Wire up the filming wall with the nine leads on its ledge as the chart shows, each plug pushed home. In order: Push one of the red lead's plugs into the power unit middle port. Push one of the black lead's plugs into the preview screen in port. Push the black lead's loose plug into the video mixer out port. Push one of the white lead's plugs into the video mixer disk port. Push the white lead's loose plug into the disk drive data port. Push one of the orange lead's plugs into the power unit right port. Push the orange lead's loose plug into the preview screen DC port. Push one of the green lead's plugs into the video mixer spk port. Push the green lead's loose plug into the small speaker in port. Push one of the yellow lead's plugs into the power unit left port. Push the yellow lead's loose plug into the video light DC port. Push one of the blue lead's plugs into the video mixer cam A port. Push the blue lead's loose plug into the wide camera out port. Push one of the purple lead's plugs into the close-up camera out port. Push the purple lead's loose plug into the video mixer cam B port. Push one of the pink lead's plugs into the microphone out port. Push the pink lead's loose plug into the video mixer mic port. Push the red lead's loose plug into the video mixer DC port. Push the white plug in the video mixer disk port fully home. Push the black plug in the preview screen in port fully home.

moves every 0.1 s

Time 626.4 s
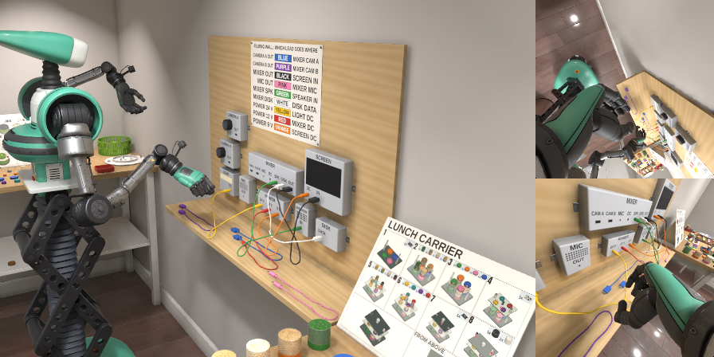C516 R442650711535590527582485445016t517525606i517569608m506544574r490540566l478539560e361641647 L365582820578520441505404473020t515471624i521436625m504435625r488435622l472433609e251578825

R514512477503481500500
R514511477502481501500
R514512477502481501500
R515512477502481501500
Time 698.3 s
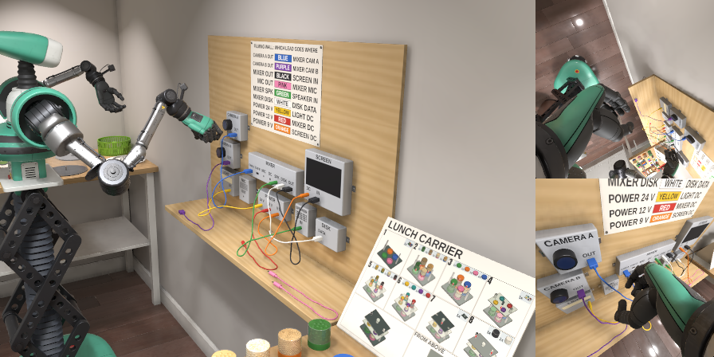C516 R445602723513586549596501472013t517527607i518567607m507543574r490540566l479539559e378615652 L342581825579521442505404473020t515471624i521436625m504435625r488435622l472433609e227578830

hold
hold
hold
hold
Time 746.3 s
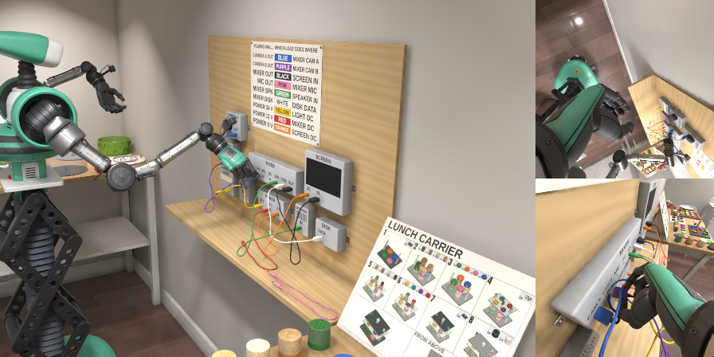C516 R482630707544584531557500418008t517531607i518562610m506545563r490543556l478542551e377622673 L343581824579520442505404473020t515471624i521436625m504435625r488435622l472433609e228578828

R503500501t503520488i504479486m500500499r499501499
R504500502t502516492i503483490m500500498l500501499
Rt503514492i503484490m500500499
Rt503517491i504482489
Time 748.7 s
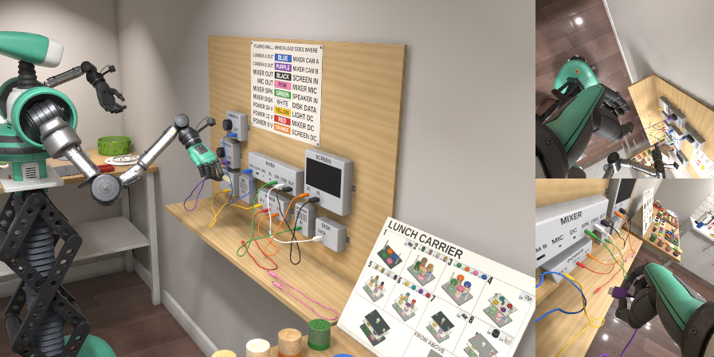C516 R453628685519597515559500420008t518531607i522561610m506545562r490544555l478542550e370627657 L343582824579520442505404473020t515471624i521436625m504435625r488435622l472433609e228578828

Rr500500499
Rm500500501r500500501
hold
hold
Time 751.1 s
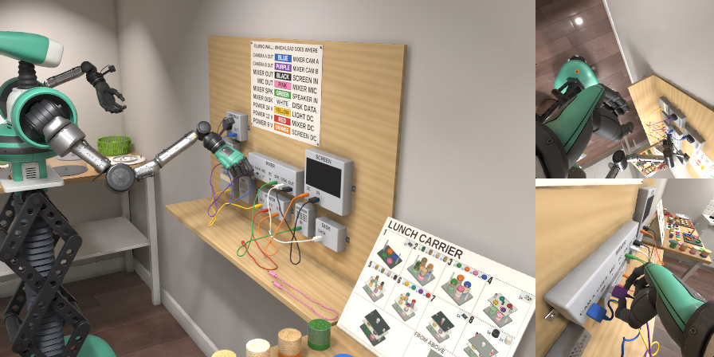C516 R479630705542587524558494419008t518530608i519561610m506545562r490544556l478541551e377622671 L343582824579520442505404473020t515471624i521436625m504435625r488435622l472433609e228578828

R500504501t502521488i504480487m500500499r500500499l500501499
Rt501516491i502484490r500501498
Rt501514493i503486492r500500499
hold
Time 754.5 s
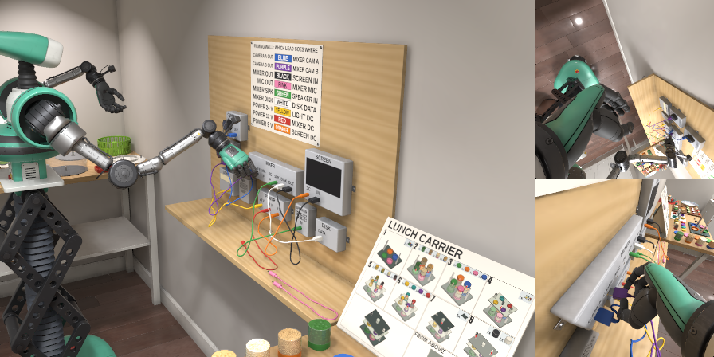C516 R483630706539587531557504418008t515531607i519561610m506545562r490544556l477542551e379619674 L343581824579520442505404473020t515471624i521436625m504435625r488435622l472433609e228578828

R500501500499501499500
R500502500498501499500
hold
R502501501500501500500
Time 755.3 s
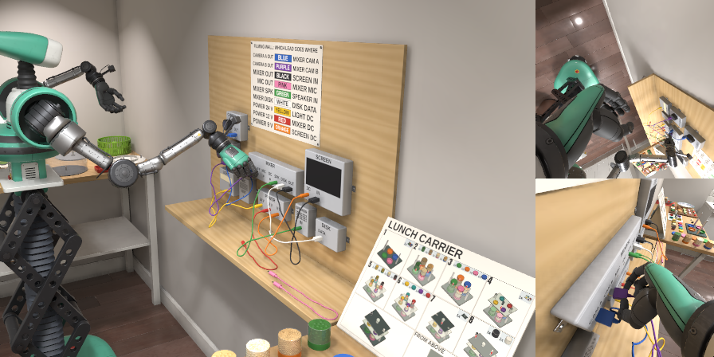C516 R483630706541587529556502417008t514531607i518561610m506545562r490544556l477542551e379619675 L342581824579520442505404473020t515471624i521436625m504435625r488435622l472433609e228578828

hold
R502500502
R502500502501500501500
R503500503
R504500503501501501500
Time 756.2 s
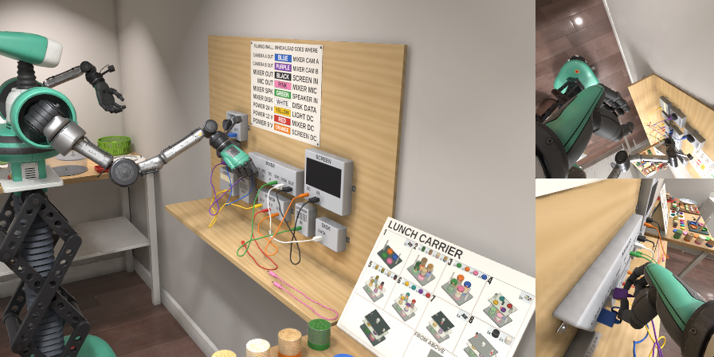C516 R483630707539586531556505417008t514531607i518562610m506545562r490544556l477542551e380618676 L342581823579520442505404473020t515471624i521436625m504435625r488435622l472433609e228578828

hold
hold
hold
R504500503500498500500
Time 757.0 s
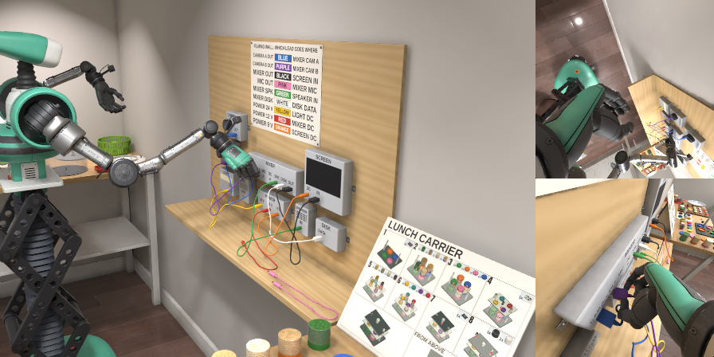C516 R484630707537587534561505421008t514531607i518562610m506545562r490544556l477542551e380618675 L342581823579520442505404473020t515471624i521436625m504435625r488435622l472433609e228578828

hold
R504500506
R504500507
R504500508
R504500508
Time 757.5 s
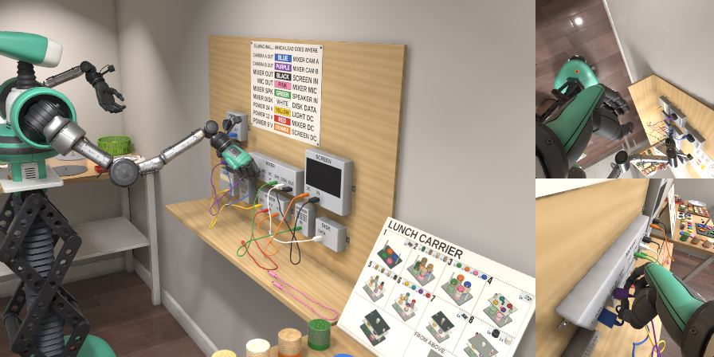C516 R484630707537586534561505421007t513531607i518562610m506545562r490544556l477542551e380618675 L342581823579520442505404473020t515471624i521436625m504435625r488435622l472433609e228578828

R503500508
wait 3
R503501506
R502501504
hold
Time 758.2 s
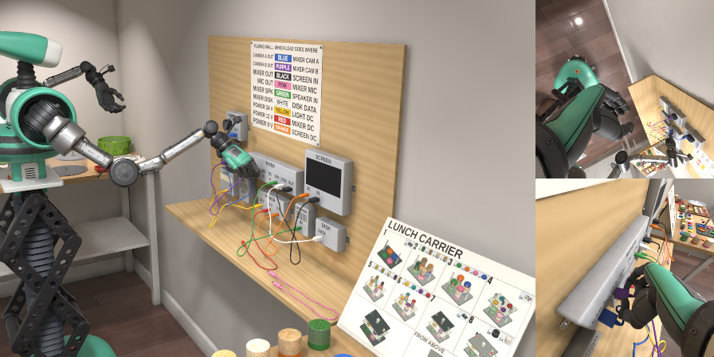C516 R484630708537586534561505421007t513531607i518562610m506545562r490544556l477542551e380618675 L342581823579520442505404473020t515471624i521436625m504435625r488435622l472433609e228578828

hold
hold
R501500501500500500500
hold
hold
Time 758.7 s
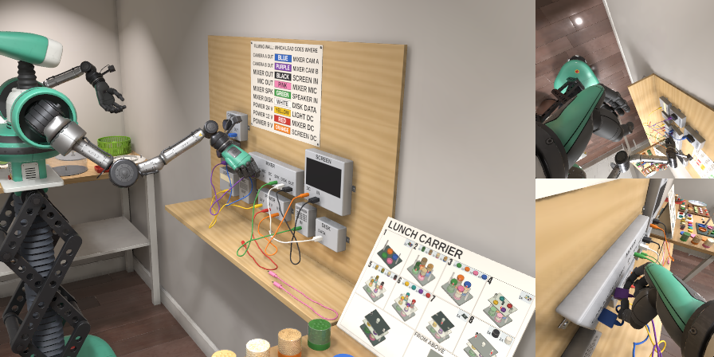C516 R484630708537586534561505421007t513531607i519562610m506545562r490544556l477542551e380619675 L343581824579520442505404473020t515471624i521436625m504435625r488435622l472433609e228578828

hold
R500500500
hold
hold
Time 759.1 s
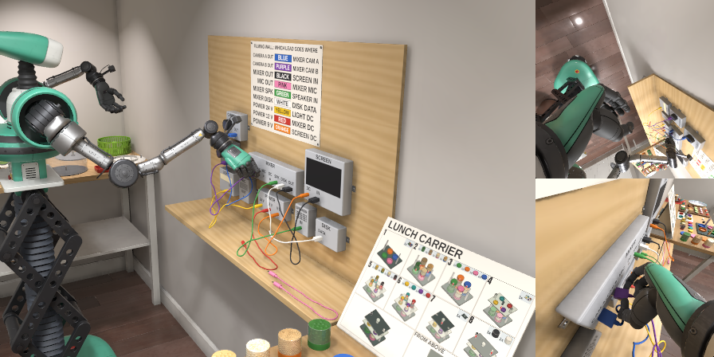C516 R484630708537586534561505421007t514531607i519562610m506545562r490544556l477542551e380619675 L343581824579520442505404473020t515471624i521436625m504435625r488435622l472433609e228578828

hold
R501500500
Rt506522487i504477484m500499501r500499501l501499501
Rt505511495i502489492m500499505r500499502l501498504
Rt504499500i500503497m500497508r500496506l501498507
Rt503494499i499507498m500499508r500498505l501498507
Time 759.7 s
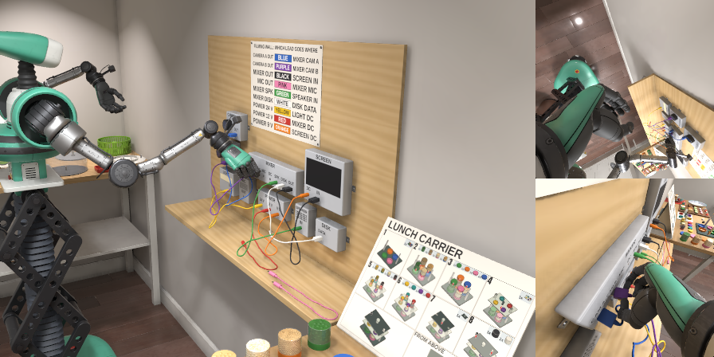C516 R484630707537586534561505421007t514531607i519562609m506544566r490542558l478541553e380619674 L343581824579520442505404473020t515471624i521436625m504435625r488435622l472433609e228578828

Rt503493500i498508499m500500506
Rt502494500i498505500m500501504r500500502
Rt502496500i499501500r500500502l500500501
Rr500500502
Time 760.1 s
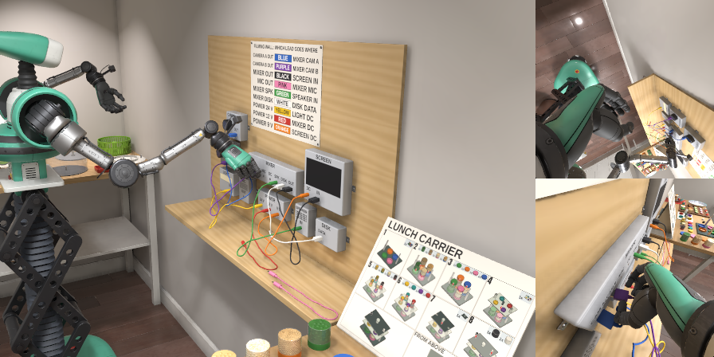C516 R484630707537586534561505421017t517524606i517569608m506544574r490540563l479539559e380619674 L343581824579520442505404473020t515471624i521436625m504435625r488435622l472433609e228578828

Rr500500502
Rr500500502
hold
Rt501500501
hold
Rt500500501
R499501501
R496502501
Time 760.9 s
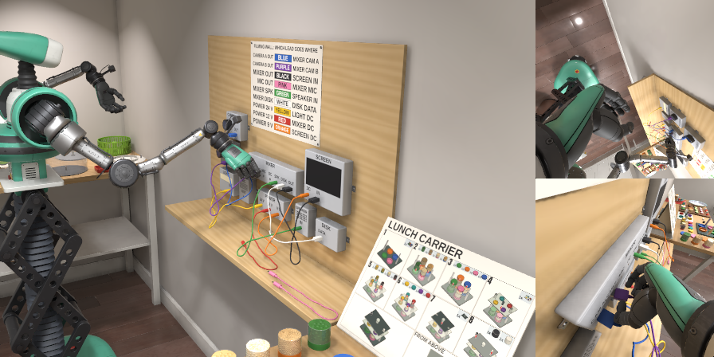C516 R484630707537586534561505421017t517524607i517569608m506544574r490540566l479539559e380619674 L343581824579520442505404473020t515471624i521436625m504435625r488435622l472433609e228578828

R494503499500501500500t501500500
R493502497500502500500t500501500
R494501496
hold
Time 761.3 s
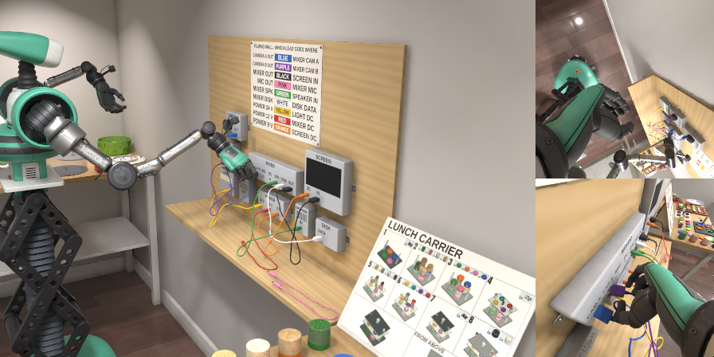C516 R482631707538586534560505420016t519525607i517569608m506544574r490540566l479539559e378621673 L343582824579520442505404473020t515471624i521436625m504435625r488435622l472433609e228578828

R499500499t498500500
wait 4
R500500501
Rt500500499
hold
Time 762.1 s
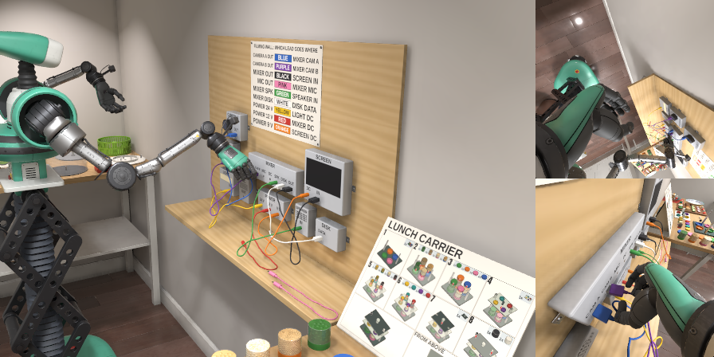C516 R481631706538586534560505420016t517525606i517569608m506544574r490540566l479539559e378621673 L343581824579520442505404473020t515471624i521436625m504435625r488435622l472433609e228578828

hold
R500501499t500503500i500497500
R500501498t501504500i501495500
R501501497i501495500
R501501497t500503500i500495500
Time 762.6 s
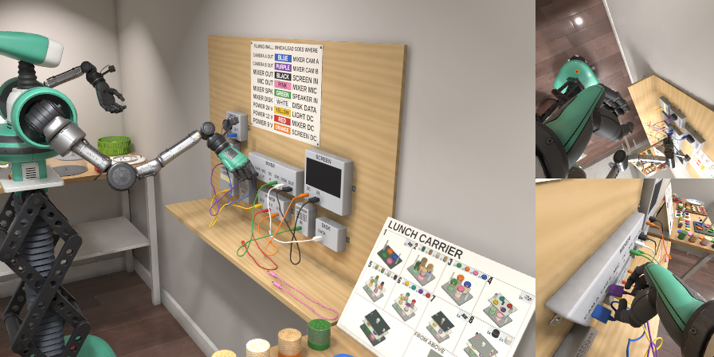C516 R482631706538586534560505420010t518529606i518564608m506544574r490540566l479539559e378621673 L343581824579520442505404473020t515471624i521436625m504435625r488435622l472433609e228578828

Ri500495500
Rt500502500i500495500
Rt500503500i501495500
Rt500503500i500495500
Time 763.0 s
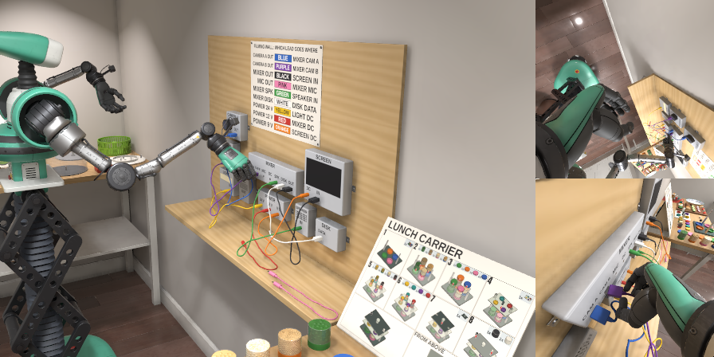C516 R482632705538586534560505420005t517532606i518558608m506544574r490540566l479539559e378621673 L343581824579520442505404473020t515471624i521436625m504435625r488435622l472433609e228578828

Rt500504500i501495500
Rt500498500i501495500
Rt501504498i501495497
Rt501509496i501492495m500500497r500500497l500500497
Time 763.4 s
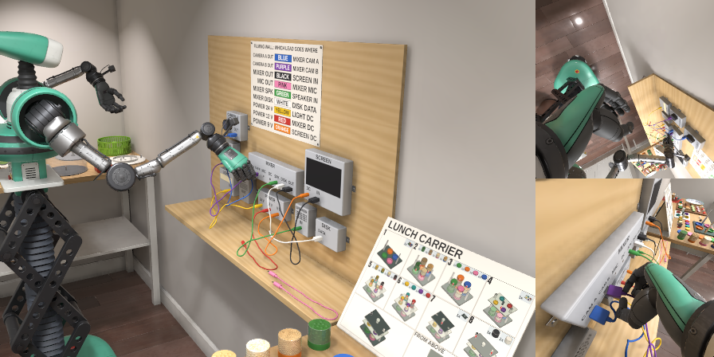C516 R481632705538586534560505420004t517531607i519556609m506544574r490540566l479539559e378621673 L343581824579520442505404473020t515471624i521436625m504435625r488435622l472433609e228578828

Rt501513494i502490493l501500497
Rt502512494m500500497r500500497
Rt502512494i502489494m500500497r500500497l501501498
Ri502489493m500500497l501501498
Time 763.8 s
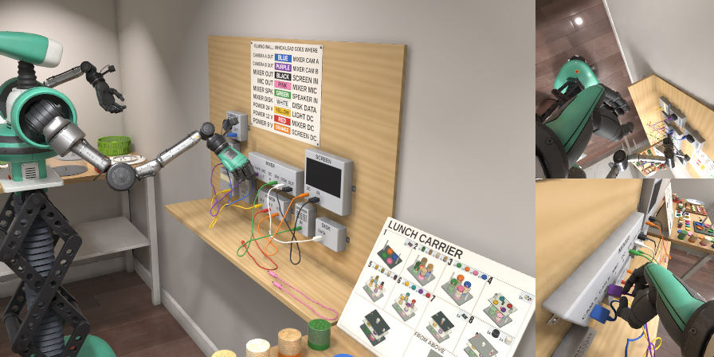C516 R481632705538586534560505420002t517533607i519556608m506544569r490540561l479540556e378621673 L343581824579520442505404473020t515471624i521436625m504435625r488435622l472433609e228578828

R501499502501499501500m500500497r500500497l500500498
R501499503503498502500t501513493i502488493m500500497r500500497l500500498
R501498504504498503500
R501498506505497503500t501513493m500500497r500501498l500501498
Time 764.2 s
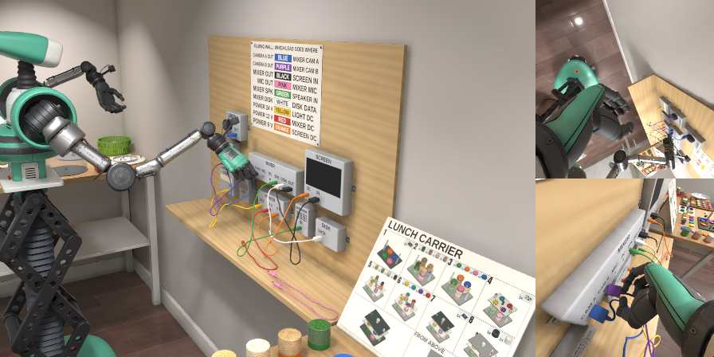C516 R481631705534586538561510422000t517534607i521555608m506544566r490540558l479540553e378621673 L343581823579520442505404473020t515471624i521436625m504435625r488435622l472433609e228578828

R501498508505497502500
R501499510504498502500m500501498r499501498l500501498
R501499511503498502500m500501498r499501499
Rl500501499
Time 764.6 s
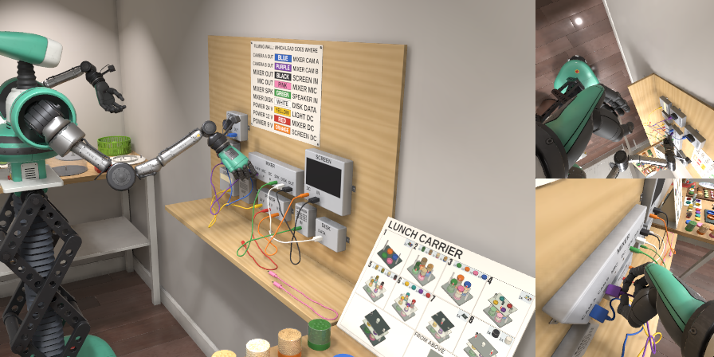C516 R481631705531585543562516423000t518537606i522554607m506545563r490541557l478541551e378620673 L343581823579520442505404473020t515471624i521436625m504435625r488435622l472433609e229578828

Rr500502499
Rt501509495
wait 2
R501501510
R501502509
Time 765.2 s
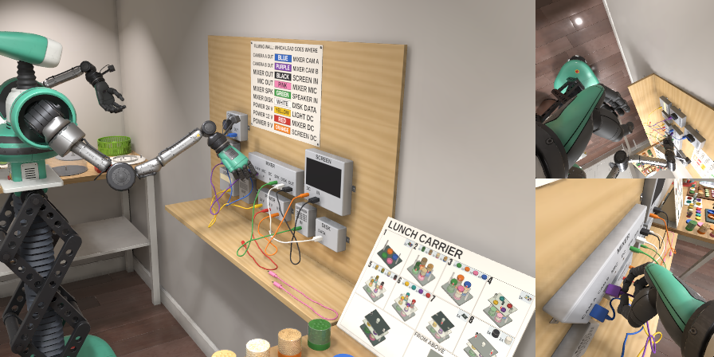C516 R480631705531585543562516423000t518538606i522554607m506545563r490543556l478542551e378620673 L342581823579520442505404473020t515471624i521436625m504435625r488435622l472433609e228578828

R501503509
R501503509
hold
hold
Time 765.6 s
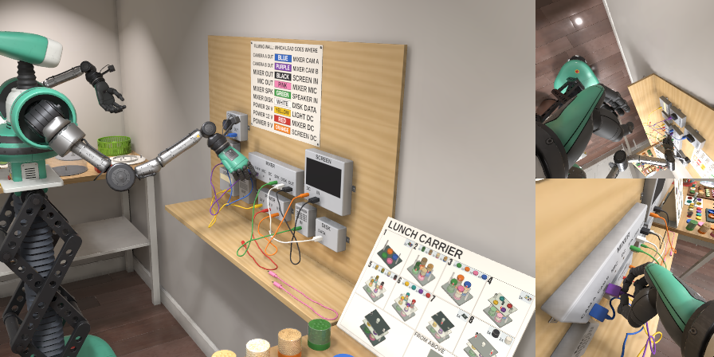C516 R480631705531585543562516423000t518537606i522554607m506545563r490543556l478542551e378621673 L342581823579520442505404473020t515471624i521436625m504435625r488435622l472433609e228578828

hold
R501501508500501500500
R502501508500504500500
R502500508500505500500i499489495
R503500508500505500500
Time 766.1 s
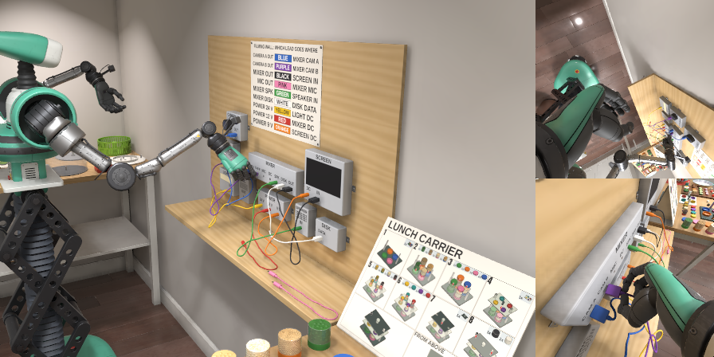C516 R480632706533585541558516420000t517538606i522554607m506545563r490543556l478542551e378621674 L342581823579520442505404473020t515471624i521436625m504435625r488435622l472433609e228578828

R504500508500504500500
R505500509500503500500
Rt502509495
hold
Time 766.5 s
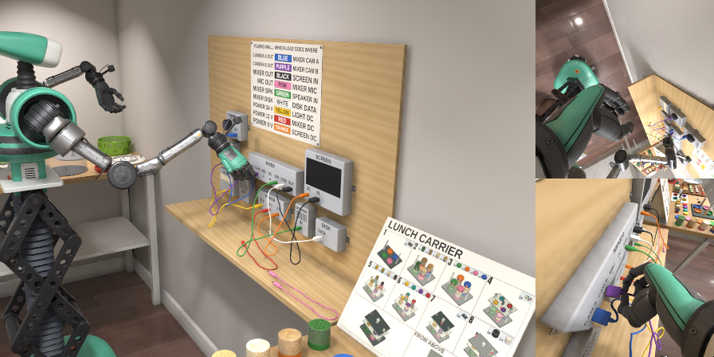C516 R481632705536585539552516416000t517538605i522553607m506545563r490543556l478542551e379620676 L342581823579520442505404473020t515471624i521436625m504435625r488435622l472433609e228578828

hold
R503500509500501500500
R503499510500503500500
R503499511500504500500
R505499512500503500500
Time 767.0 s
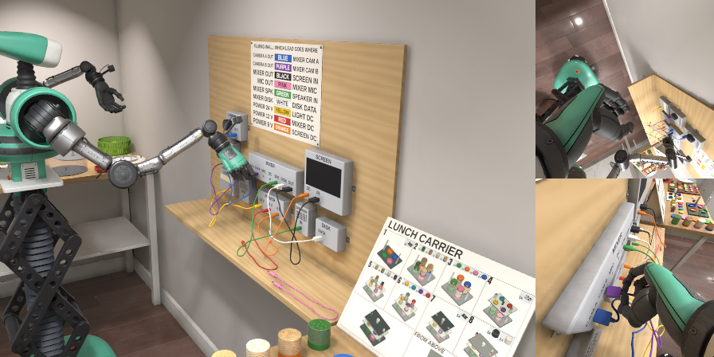C516 R481631706538585537549516414000t517538605i522553607m506545563r490543556l478542551e379620677 L342581823579520442505404473020t515471624i521436625m504435625r488435622l472433609e228578828

R506500512
R507500511
hold
hold
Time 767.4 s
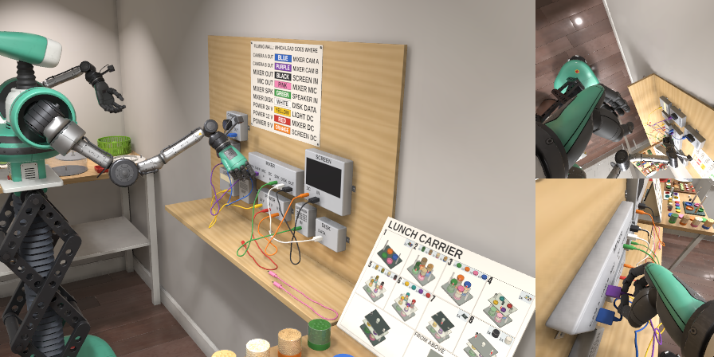C516 R481632707539585536546516413000t517538605i522553607m506545563r490543556l478542551e379619678 L342581823579520442505404473020t515471624i521436625m504435625r488435622l472433609e228578828

R506499509500499500500
hold
hold
R504499507
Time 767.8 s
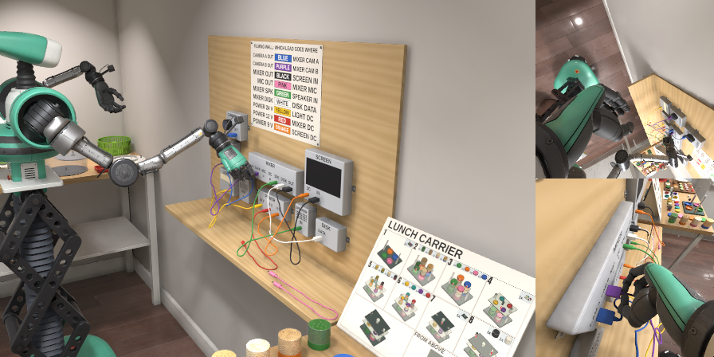C516 R481632707539585536546516413000t517538605i522553607m506545563r490543556l478542551e379619679 L342581823579520442505404473020t515471624i521436625m504435625r488435622l472433609e228578828

R501499505
R499500503
R498500501
R498500501
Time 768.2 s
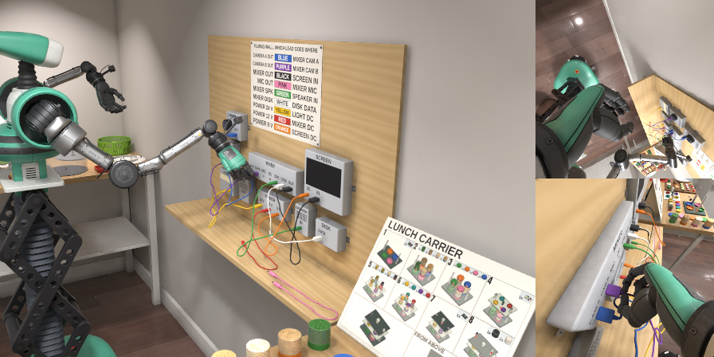C516 R481632707539585536547516413000t518538606i522553608m506545563r490543556l478542551e379620678 L343581824579520442505404473020t515471624i521436625m504435625r488435622l472433609e228578828

Rt501510495i499489494
hold
hold
Ri500489493
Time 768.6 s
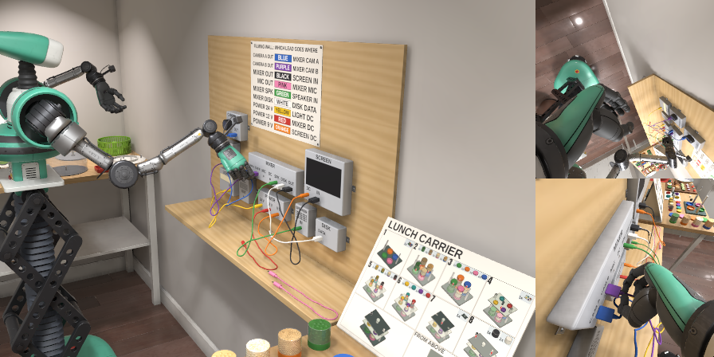C516 R480632707538585536547516413000t517537606i521552608m506545563r490543556l478542551e378620678 L343582824579520442505404473020t515471624i521436625m504435625r488435622l472433609e228578828

Rt501506496i500494495m500500503r500499502l500499501
Rt501499499i499503498m500499506r500499504l501499503
Rt500493502i498511500m500499510r500497507l501497506
Rt500492501i497512501m500499508r500498507l501498507
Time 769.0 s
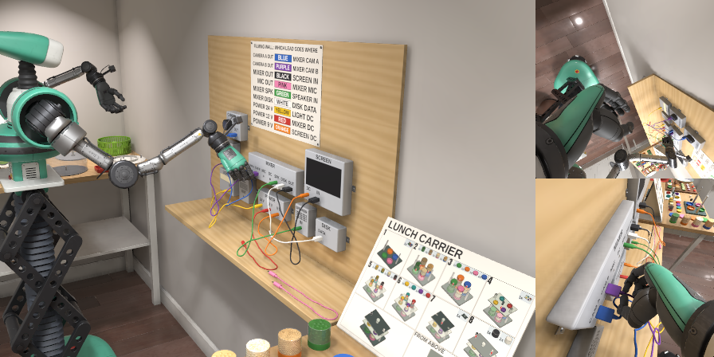C516 R480632707538585536547516413000t518535606i520556607m506544569r490541560l479540554e378620678 L343582824579520442505404473020t515471624i521436625m504435625r488435622l472433609e228578828

Rt499492501m500500505r500499505
Ri499503500
Rt500497500r500500502l500500501
hold
Rt500499500
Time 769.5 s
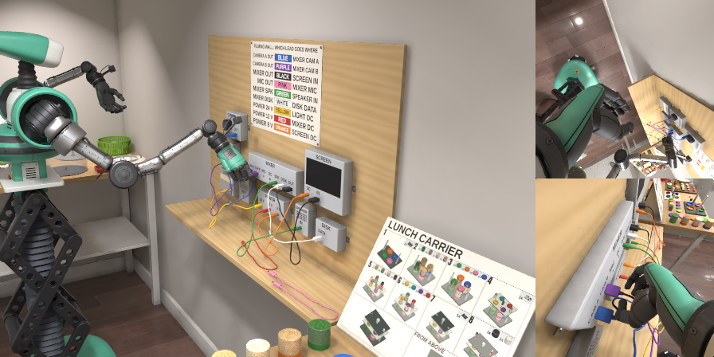C516 R480632707538585536547516413011t517528606i518564608m507544574r490540566l479539559e378620678 L343581824579520442505404473020t515471624i521436625m504435625r488435622l472433609e228578828

R499499499
R494493496t500501500
R489486492499498500500
R483481487499493499500t500502500
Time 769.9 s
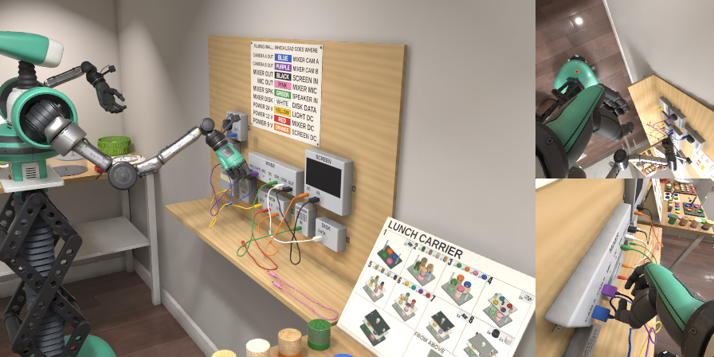C516 R478629705538585536548515414011t517528607i518564608m507544574r490540566l479539559e378621676 L343582824579520442505404473020t515471624i521436625m504435625r488435622l472433609e228578828

R479479484499487499500e492509475
R477477484499484499500
R479474485499483499500
R483471488499482500500
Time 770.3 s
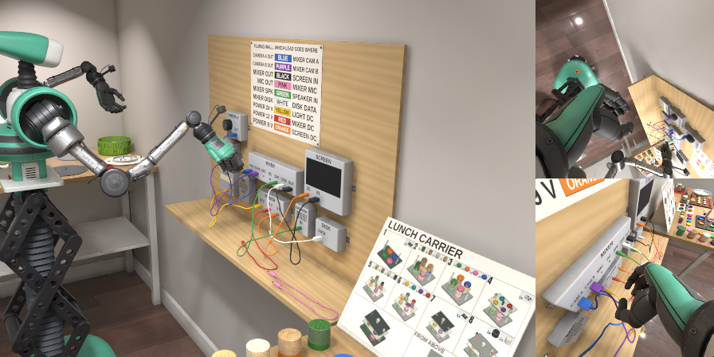C516 R469620699532585542565513425010t517530607i518564608m507544574r490540566l479539559e374624666 L343581824579520442505404473020t515471624i521436625m504435625r488435622l472433609e228578828

R486468491499481499500
R484472491499481499500
R480478489499482499500
R475487485499482499500
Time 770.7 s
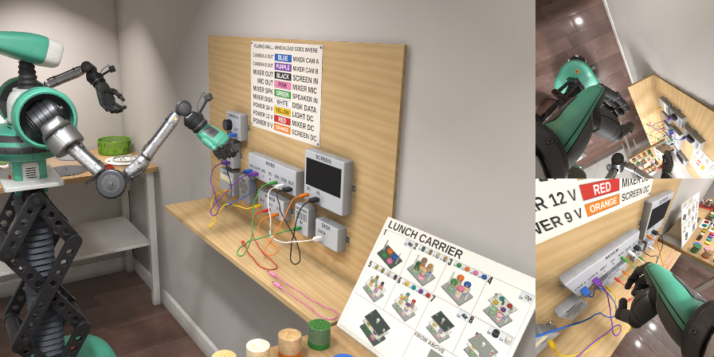C516 R461608695521585548583511445010t517530607i518564608m507544574r490540566l479539559e375623659 L343582824579520442505404473020t515471624i521436625m504435625r488435622l472433609e228578828

R471494483499482499500
R472501484499483499500
R477506487499484499500
R486513492500486499500
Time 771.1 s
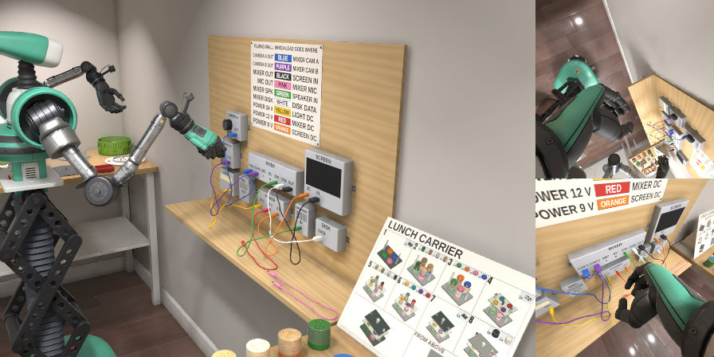C516 R451607689511586550593508465010t517530607i518564608m507544574r490540566l479539559e368627652 L343581824579520442505404473020t515471624i521436625m504435625r488435622l472433609e228578828

R494518497500488499500
R499513500500493500500
R500505500
hold
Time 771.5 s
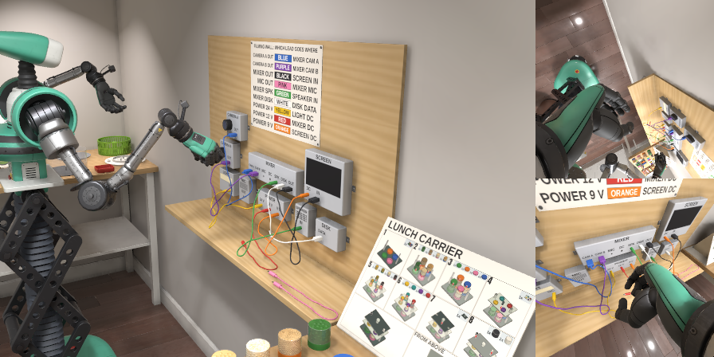C516 R448613687505585552597508478010t517530607i518564608m507544574r490540566l479539559e364630651 L343581824579520442505404473020t515471624i521436625m504435625r488435622l472433609e228578828

hold
hold
B501495500
B503487500
B504477500
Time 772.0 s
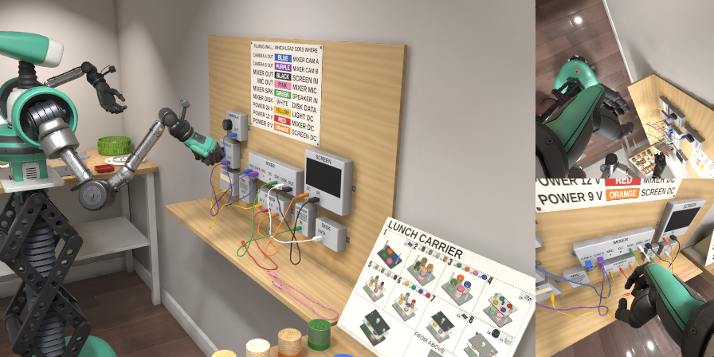C516 R450612686505586551597507478010t517530607i518564608m507544574r490540566l479539559e366630649 L344582822579520442505404474020t515471624i521436625m504435625r488435622l472433609e230578827

B506469500
B507460500
B509453499
B510447499
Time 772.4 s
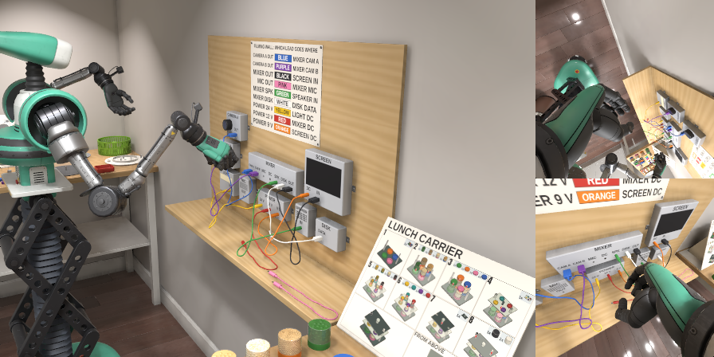C516 R462613671505586552597508478010t517530607i518564608m507544574r490540566l479539559e377630637 L357581808579520441505404473020t515471624i521436625m504435625r488435622l472433609e241578815

B511442499
B511438499
B512436499
B512435499
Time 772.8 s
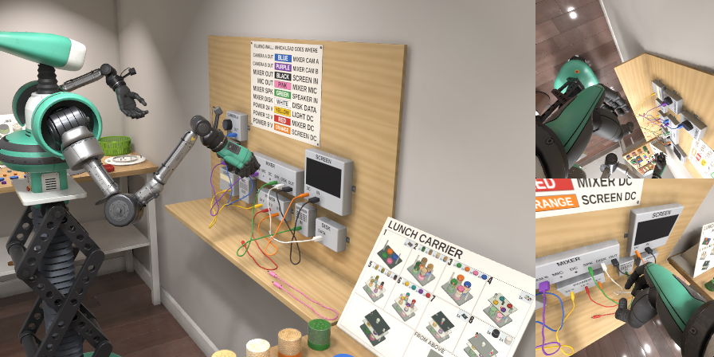C516 R481613651505585552597508477010t517530607i518564608m507544574r490540566l479539559e394630618 L376581788578520441505404473020t515471624i521436625m504435625r488435622l472433609e259578796

B511436499
B511439500
B511443500
B510448499
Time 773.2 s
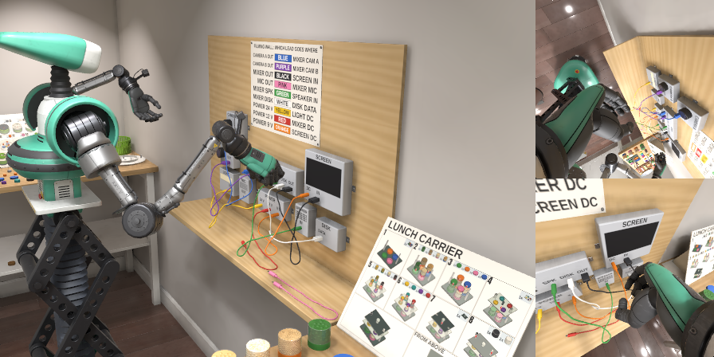C516 R496613634505585552597508477010t517530607i518564608m507544574r490540566l479539559e412630598 L392581770578520441505404473020t515471624i521436625m504435625r488435622l472433609e277578776

B508455499
B507462500
B505470500
B504480499
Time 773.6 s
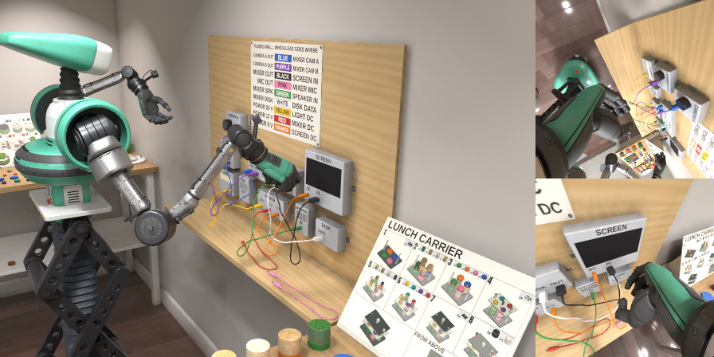C516 R508613620505585552597508477010t517530607i518564608m507544574r490540566l479539559e423630585 L404581757578521441505404473020t515471624i521436625m504435625r488435622l472433609e288578764

B502490499
hold
hold
hold
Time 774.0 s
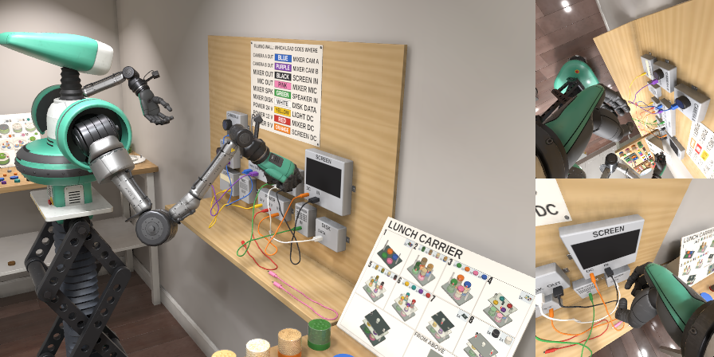C516 R509613619505585552597508477010t517530607i518564608m507544574r490540566l479539559e425630583 L405582756578520441505404473020t515471624i521436625m504435625r488435622l472433609e290578762

hold
hold
hold
hold
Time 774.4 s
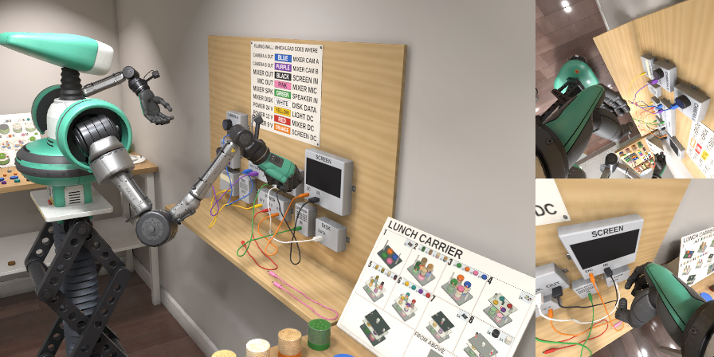C516 R509613619505585552597508477010t517530607i518564608m507544574r490540566l479539559e425630583 L405581756578520441505404473020t515471624i521436625m504435625r488435622l472433609e290578762

hold
R498512496500495499500
R497527491500490499500
R496539486500486499500
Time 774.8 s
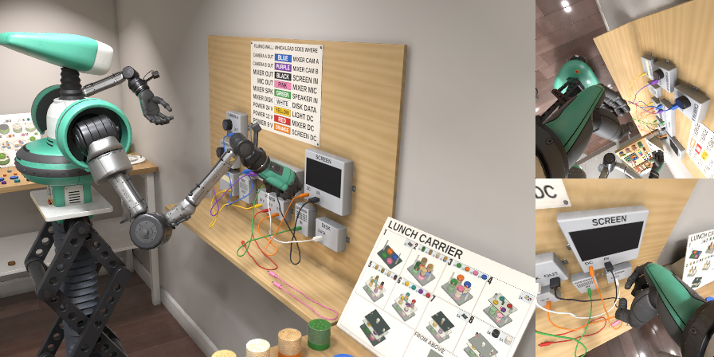C516 R508620617501585552599507486010t517530607i518564608m507544574r490540566l479539559e421632582 L404582757578520441505404473020t515471624i521436625m504435625r488435622l472433609e290578762

R495544484500484499500
R495547484500483498500
R494547485500483498500
R494546485500483498500
